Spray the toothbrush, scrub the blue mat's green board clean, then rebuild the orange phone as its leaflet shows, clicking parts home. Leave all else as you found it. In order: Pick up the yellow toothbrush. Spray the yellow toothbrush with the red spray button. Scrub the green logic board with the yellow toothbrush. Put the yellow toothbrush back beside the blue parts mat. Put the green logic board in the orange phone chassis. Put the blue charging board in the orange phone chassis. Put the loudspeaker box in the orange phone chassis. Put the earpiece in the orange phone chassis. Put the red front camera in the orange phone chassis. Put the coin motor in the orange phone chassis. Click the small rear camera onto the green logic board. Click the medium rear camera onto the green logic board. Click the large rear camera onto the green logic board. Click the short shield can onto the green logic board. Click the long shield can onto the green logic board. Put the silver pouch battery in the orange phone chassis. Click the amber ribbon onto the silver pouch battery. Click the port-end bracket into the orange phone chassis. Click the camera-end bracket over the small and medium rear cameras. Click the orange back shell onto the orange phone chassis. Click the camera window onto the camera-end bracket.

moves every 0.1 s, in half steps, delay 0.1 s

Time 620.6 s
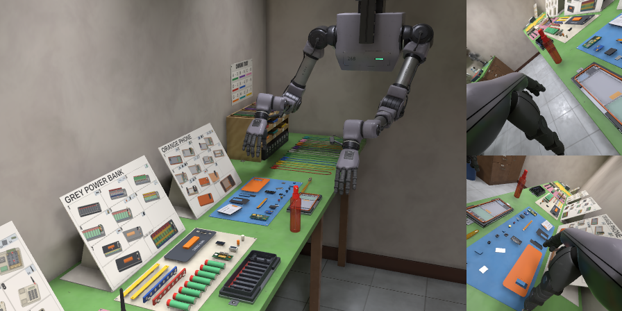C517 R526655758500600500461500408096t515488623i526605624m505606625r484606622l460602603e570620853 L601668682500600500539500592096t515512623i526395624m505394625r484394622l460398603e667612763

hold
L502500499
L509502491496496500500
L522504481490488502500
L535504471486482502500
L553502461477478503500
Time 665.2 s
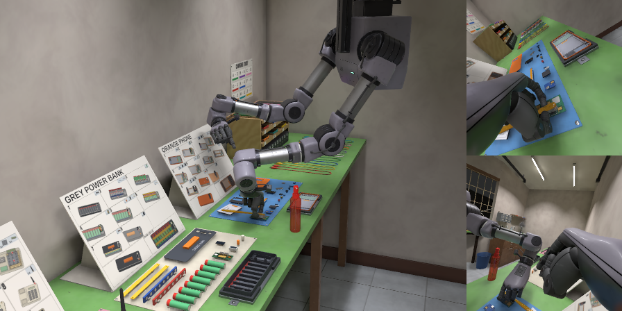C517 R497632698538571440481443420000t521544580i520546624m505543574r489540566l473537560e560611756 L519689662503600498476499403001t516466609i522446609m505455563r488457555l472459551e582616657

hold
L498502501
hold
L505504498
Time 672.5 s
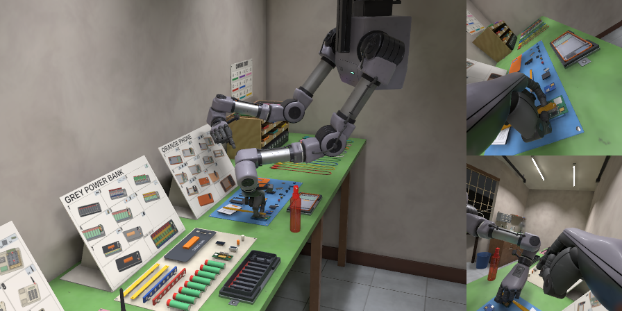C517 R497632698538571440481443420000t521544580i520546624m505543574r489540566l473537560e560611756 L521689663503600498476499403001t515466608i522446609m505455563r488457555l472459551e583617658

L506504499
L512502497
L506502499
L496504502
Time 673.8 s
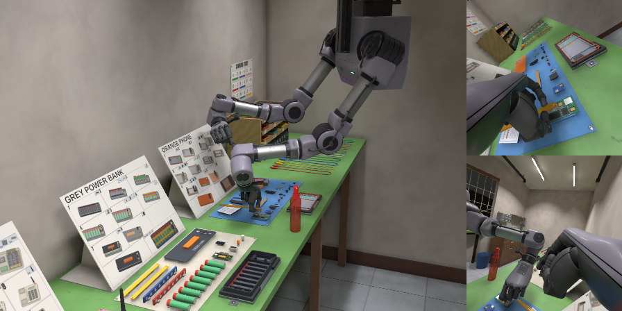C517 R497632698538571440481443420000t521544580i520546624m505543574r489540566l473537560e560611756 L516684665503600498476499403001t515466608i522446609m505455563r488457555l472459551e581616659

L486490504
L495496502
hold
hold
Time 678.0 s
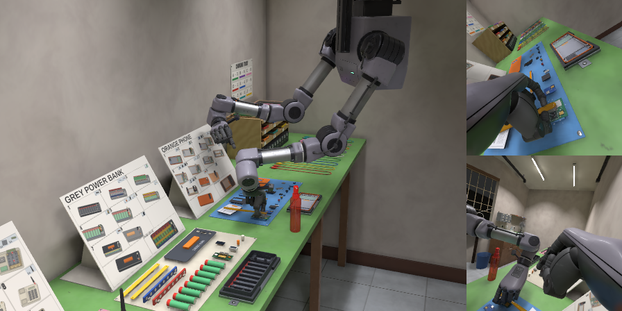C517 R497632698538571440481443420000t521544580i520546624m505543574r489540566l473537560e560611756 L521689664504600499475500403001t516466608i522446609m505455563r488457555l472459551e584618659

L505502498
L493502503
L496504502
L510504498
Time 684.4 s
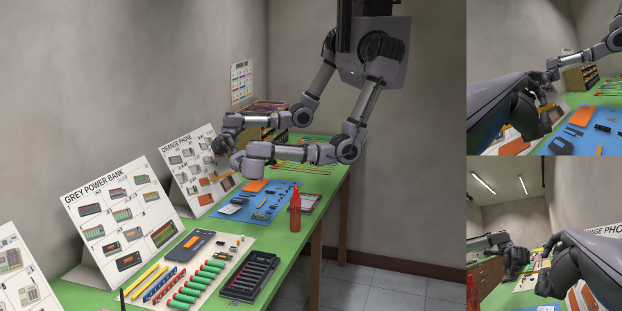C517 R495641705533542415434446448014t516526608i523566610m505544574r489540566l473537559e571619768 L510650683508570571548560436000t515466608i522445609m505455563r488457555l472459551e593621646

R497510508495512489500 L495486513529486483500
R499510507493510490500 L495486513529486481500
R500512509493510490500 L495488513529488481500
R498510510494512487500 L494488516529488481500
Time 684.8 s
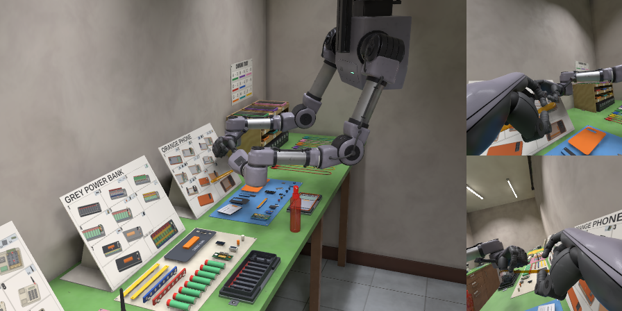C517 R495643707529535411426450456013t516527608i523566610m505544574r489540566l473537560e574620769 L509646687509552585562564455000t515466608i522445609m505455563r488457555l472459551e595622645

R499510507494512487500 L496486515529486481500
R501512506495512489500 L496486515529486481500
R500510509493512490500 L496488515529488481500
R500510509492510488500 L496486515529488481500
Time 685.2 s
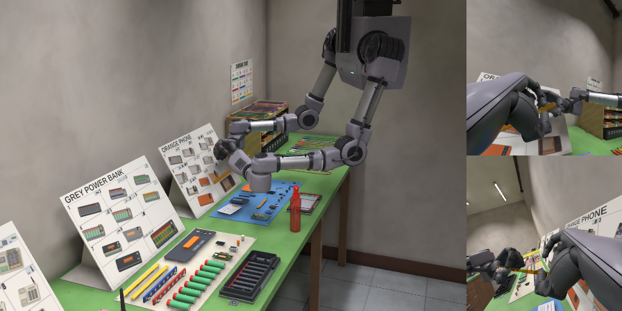C517 R494645708524529408418455464013t516527608i523566610m505544574r489540566l473537560e578621771 L508642690506532595574562474000t515466608i522445609m505455563r488457555l472459551e598623646

R499510507494510487500 L497488517527486482500
R499510507495512489500 L497488517527486482500
R500510509495512489500 L497486517529486483500
R501512506492512488500 L497486517529488483500
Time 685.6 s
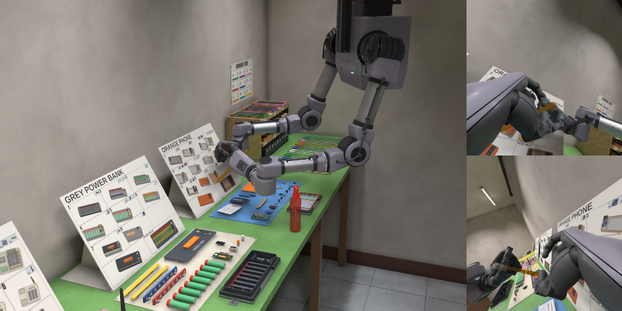C517 R494647710519523405412461473013t516527608i523566610m505544574r489540566l473537560e581623772 L506639694500511599584554494000t515466608i522445609m505455563r488457555l472459551e602625650

R499510503492512488500 L497486517529488481500
R500512491496510491500 L498488516527488482500
R503510481497506493500 L499490513524488485500
R503508477 L499492512517492488500
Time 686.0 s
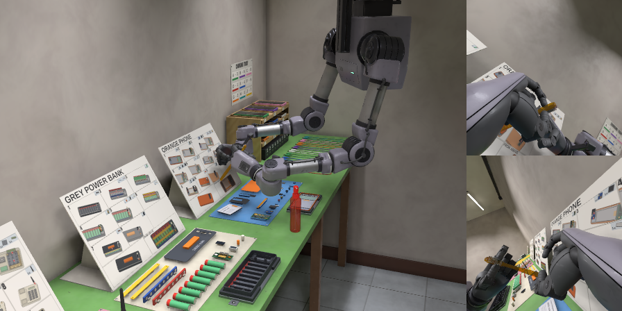C517 R494649709513518403407467482013t516527608i523566610m505544574r489540566l473537560e584624772 L506635697491491599590541512000t515466608i522445609m505455563r488457555l472459551e607626655

R503504481 L497494508512494492500
R501502488 L498496505506496495500
R501502493 L501498502503498497500
R500500496500502500500
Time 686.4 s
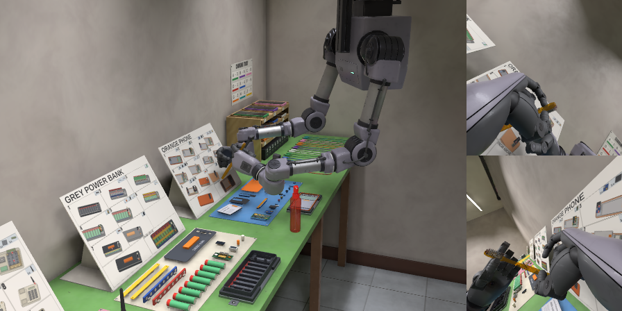C517 R494650706513517402407468482013t516527608i523566610m505544574r489540566l473537560e585624769 L505634699487484598592535518000t515466608i522445609m505455563r488457555l472459551e610627658

L500500500
hold
hold
R500502491500498500500
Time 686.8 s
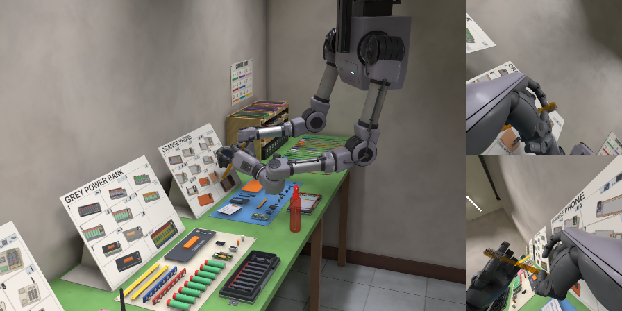C517 R494650706512517402407468483013t516527608i523566610m505544574r489540566l473537560e586624768 L505634699487484598592535518000t515466608i522445609m505455563r488457555l472459551e610627658

R501504478498498501500
R502506466
R504508461
R505506467
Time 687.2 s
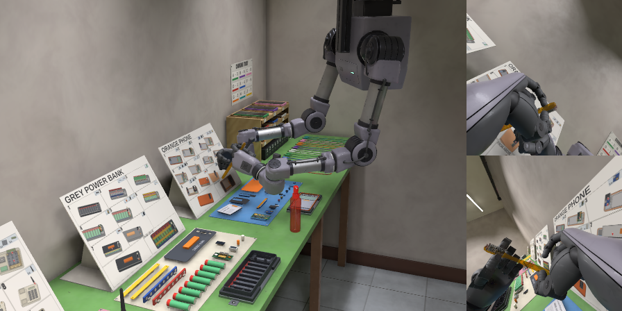C517 R494651701513516402407467482013t516527608i523566610m505544574r489540566l473537560e585624765 L505634699487484598592535518000t515466608i522445609m505455563r488457555l472459551e610627658

R504504479
R501502488
hold
hold
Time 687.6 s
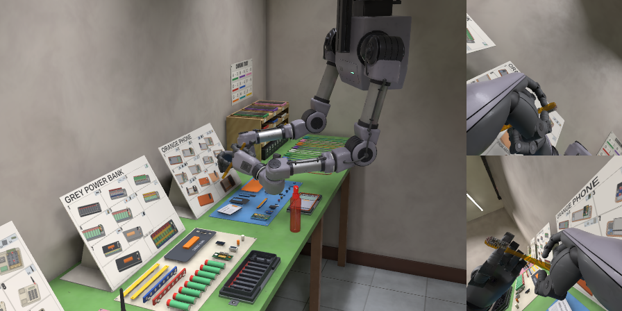C517 R495652696513516402407467482013t516527608i523566610m505544574r489540566l473537560e585624762 L505634699487484598592535518000t515466608i522445609m505455563r488457555l472459551e610627658

hold
R500500500t500504500i500496500
Rt500506500i500495500
Rt500505500i500495500
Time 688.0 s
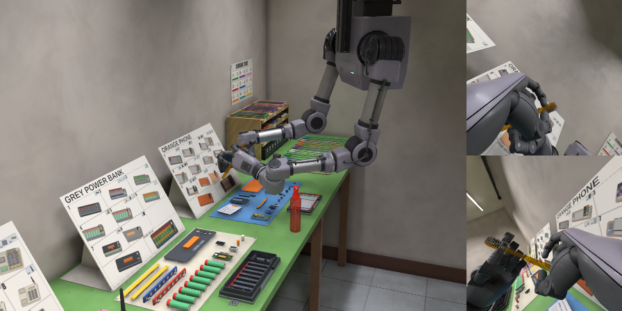C517 R495652696513516402407467482011t516529608i522564610m505544574r489540566l473537560e585624762 L505634699487484598592535518000t515466608i522445609m505455563r488457555l472459551e610627658

Ri500495500
Ri500495500
Rt500501500i500495500
Rt500503500i500495500
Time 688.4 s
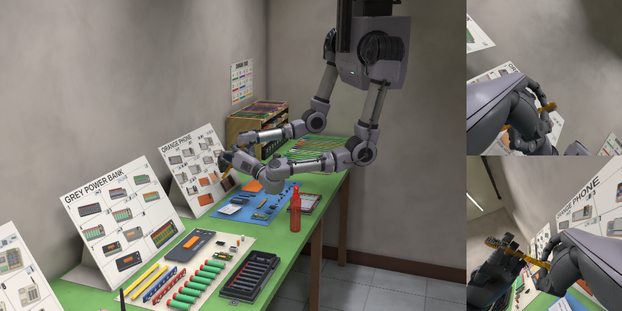C517 R495652696513516402407467482003t516532608i522558610m505544574r489540566l473537560e585624761 L505634699487484598592535518000t515466608i522445609m505455563r488457555l472459551e610627658

Rt500504500i500495500
Rt500500499i500499499
Rt500502498i500497497m500500499r500500499l500500499
Rt501504498i500496497m500500497r500500497l500500498
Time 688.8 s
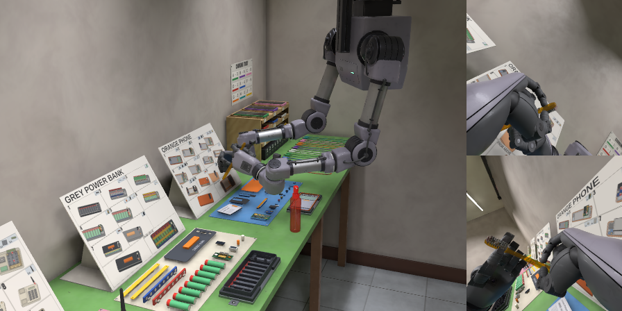C517 R495652696513516402407467482001t516534608i522555610m505544574r489540566l473537560e585624761 L505634699487484598592535518000t515466608i522445609m505455563r488457555l472459551e610627658

Rt501506498i500494497l500500497
Rm500500497r500500497
Rt501507497i500493496m500500497r500500497l500500498
Rt501508497i499492496m500500497l500500498
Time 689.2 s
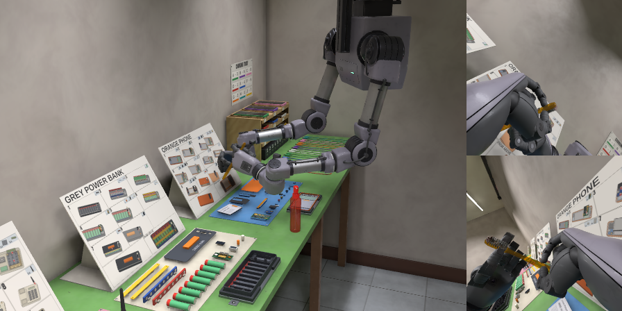C517 R495652696513516402407467482000t516534608i522555610m505544571r489540563l473537557e585624762 L505634699487484598592535518000t515466608i522445609m505455563r488457555l472459551e610627658

Rm500500497r500500497l500500498
Rm500500497l500500498
Rm500500497r500501497l500501498 Lt501494498i499507496
Lt500499500i500501500
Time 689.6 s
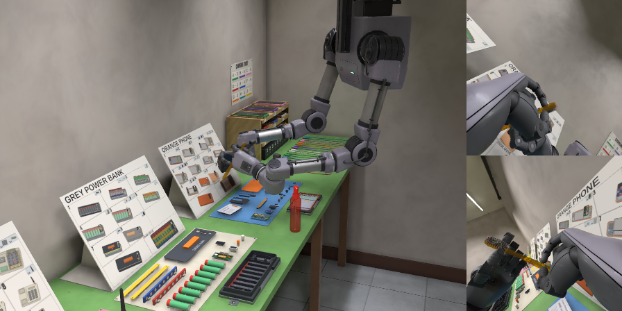C517 R495652696513516402407467482000t515534609i522554610m505544567r489540559l473538554e585624762 L505634699487484598592535518000t515466608i522445609m505455563r488457555l472459551e610627658

Rm500500497r500501498l500501498 Lt500501500i500499500
hold
Lt500501499i500499499
Rt501508496i499492495m500501499r500501499l500501499 Li500499500
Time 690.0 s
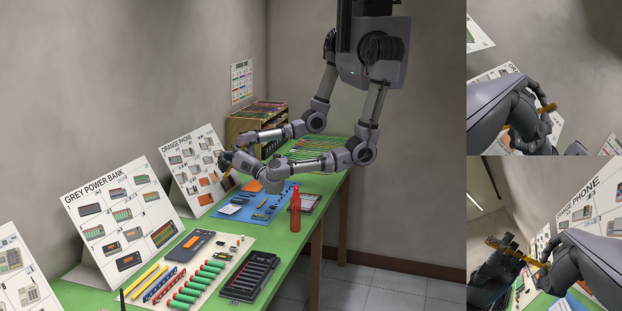C517 R495652696513516402407467482000t515534609i522555610m505544563r488541557l473539552e585624762 L505634699487484598592535518003t515468609i522444610m505455563r488457555l472459551e610627658

Lt500505500i500495500m500500501
Lt501507501i501492500m500501505r500502504l500502504
Lt501505500i501494500m500502507r500501505l500501504
Lt500501500m500501507r500501505l500501504
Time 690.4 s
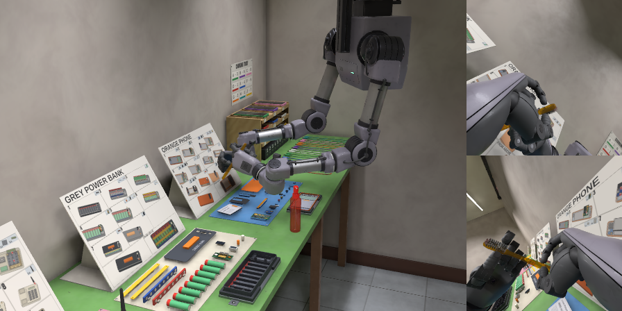C517 R495652696513516402407467482001t515534609i522555610m505545563r488542556l472540551e585624762 L505634699487484598592535518011t516473609i522438609m505456566r488458558l472461553e610627658

Lt500498500m500500506r500501506l500501504
Lt500497500l500501504
Lt500498500m500500503r500501504l500501503
hold
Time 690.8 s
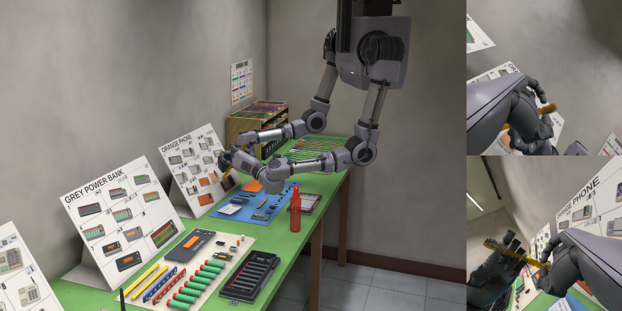C517 R495652696513516402407467482001t515534609i522555610m505545563r488542556l472540551e585624762 L505634699487484598592535518010t516472608i522436610m505457573r489459564l473462558e610627658

hold
R503500516502496504500 L500502496
R510500533506494508500 L500502491
R521506548513490514500 L501502487
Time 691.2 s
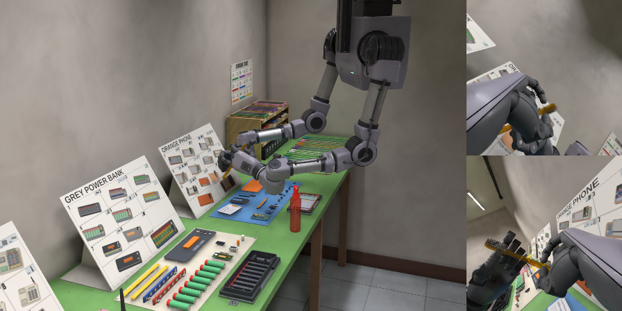C517 R495652698514518403408466481001t515534609i522555610m505545563r488542556l472540551e584624762 L505634698487484598592535518010t516471609i522436610m505457574r489460566l473462559e610627658

R535512548520484520500 L503502483
R540514550521482523500 L504502479
R544516550522482525500 L503500477t500498499
R543516549522482525500t500507497i499494498r500501500l500501500 L502500479
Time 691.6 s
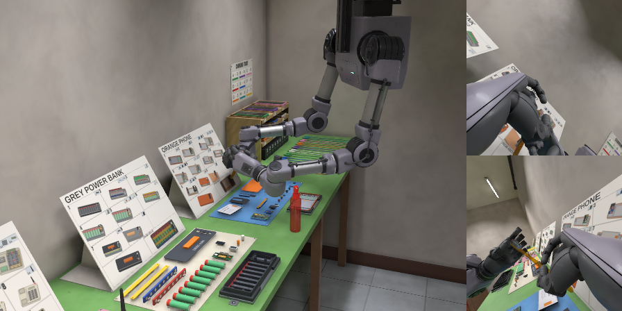C517 R503655709520534408417457466000t516538607i521549607m505545563r488542556l472540551e588625770 L506634694487484598592535518010t515472609i522436610m505457574r489460566l473462559e610627655

R541516548524482524500 L503494481
R533512540520484520500t500500502i500501502m500499512r500498510l501498509 L500492485
R518506521509490511500t500503502
Rr500498508
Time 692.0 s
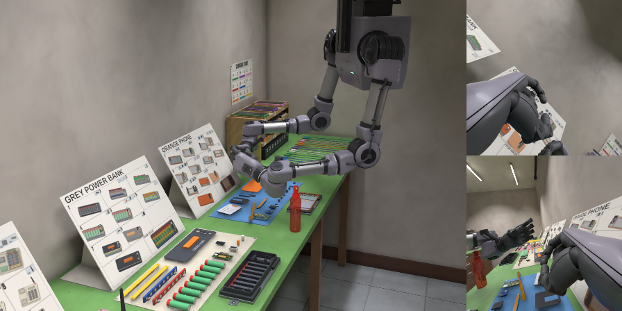C517 R511659719524551417429451450000t515538608i521549609m505543569r489541561l473538556e592625778 L506634690487484598592535518009t515471608i522436610m505457574r489460566l473462559e611627652

Rt500501500
R500500500500500500500t501502498i500497499m500500499r500500499l500500499 L500500500
Rm500500497r500500497l500500497
hold
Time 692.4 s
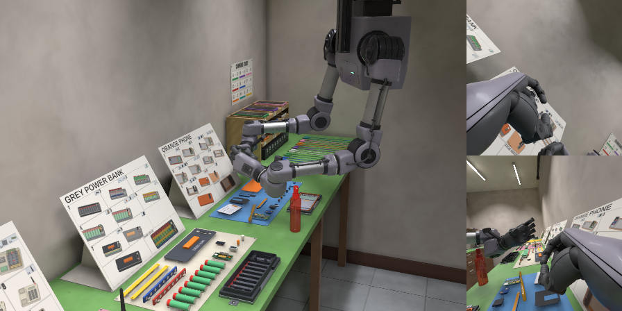C517 R511659719524551417430450449000t515540609i521550609m505544574r489540565l473538559e592625778 L506633690487484598592535518009t515471608i522436610m505457574r489460566l473462559e611627651

R500494500m500500497r500500497l500500497 L500496500
R500480500m500500497l500501498 L500480500
R500460500m500500497r500501498 L500460500
R500438500 L500436500
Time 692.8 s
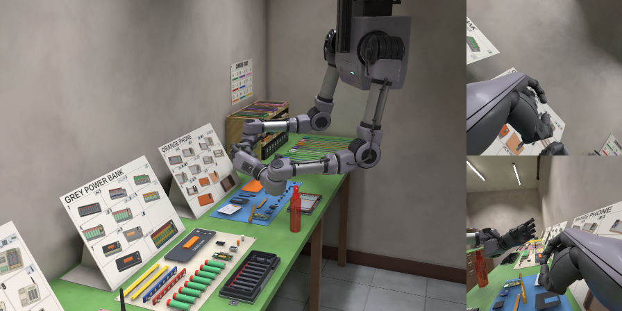C517 R511656719524551417429450449000t515539608i521550609m505544570r489540562l473538556e593625779 L506631690487484598592535518009t515471608i522436610m505457574r489460566l473462559e611627652

R500420500 L500420500
R500412500 L500412500
R500412500 L501412502
R500410500 L501410502
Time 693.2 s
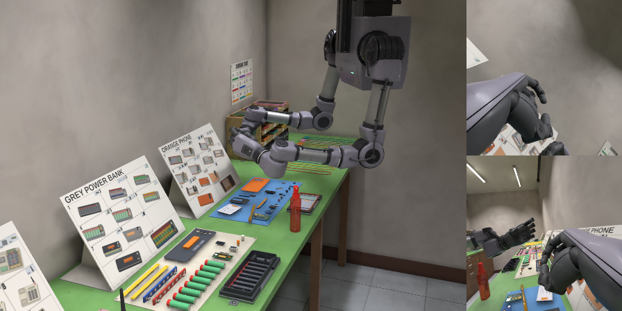C517 R511639719524551417429451449000t515539608i521550609m505544568r488541561l473539555e595625781 L506614690487485598592535518009t515471608i522436610m505457574r489460566l473462559e615627654

R500412500 L500412500
R500416500 L500414500
R500428500t500502499 L500426500
R500448500 L500448500
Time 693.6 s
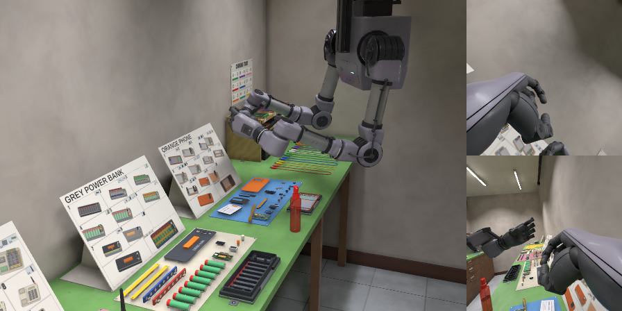C517 R511622719523551417429451449000t515539608i521550609m505544568r488541561l473539555e595625784 L506597690487485598592535518009t515471608i522436610m505457574r489460566l473462559e615627657

R499466498 L500466500
R499482498 L500482500
R502490499 L501490502
hold
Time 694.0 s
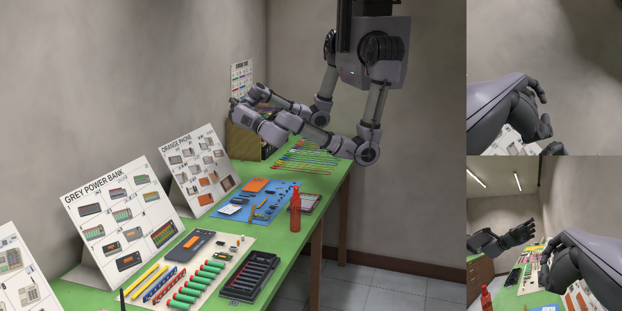C517 R511614719524551417429451449000t515539608i521550609m505544568r488541561l473539555e593624785 L506589690487484598592535518009t515471608i522436610m505457574r489460566l473462559e613627659

hold
hold
B501499498
B507493487
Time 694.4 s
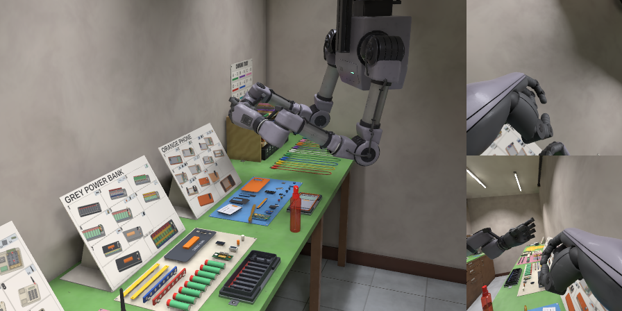C517 R511614719524551417429450449000t515539608i521550609m505544568r488541561l473539555e593624785 L506588691487484598592535518009t515471608i522436610m505457574r489460566l473462559e613627660

R498500501 B516484469
L495498504 B525475452
B530469442
B531467440
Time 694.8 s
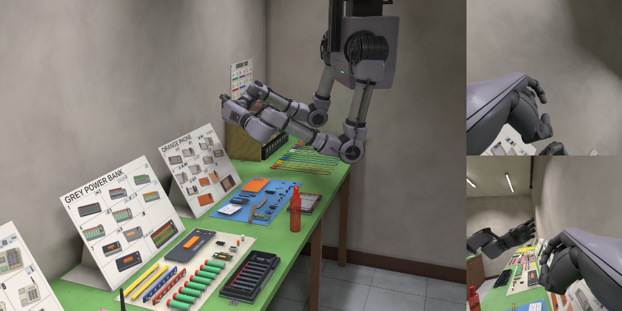C517 R504614737515551415425450457000t515539608i521550609m505544568r488541561l473539555e592624793 L496588710497484599593535508009t515471608i522436610m505457574r489460566l473462559e602627666

B528471446
B523477457
Ri500499499 B513487475
hold
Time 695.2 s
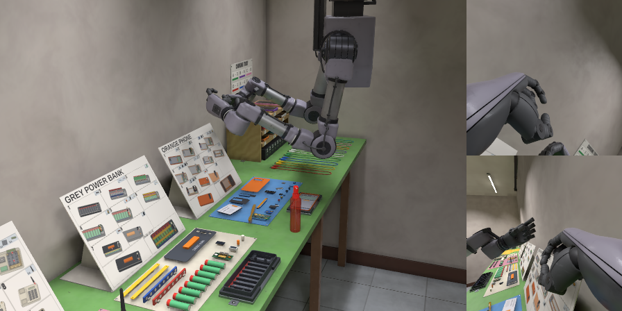C517 R496613766502551414419450468000t515539608i521550609m505544568r488541561l473539555e592624809 L484588740511484598594535495009t515471608i522436610m505457574r489460566l473462559e582627682

B500500499
B500500499
B502498496
B503497494
